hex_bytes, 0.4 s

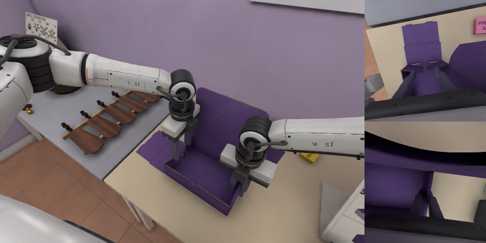R 176 534 224, 7 100 -5, 82 -8 -57, 18. L -1 487 346, 0 100 1, 56 -1 83, 64. Base. Camera 571, 0 71 70, 100 0 0

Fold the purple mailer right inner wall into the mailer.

7FC82F7BB8A08017FDED38008008008008008007F5800800800
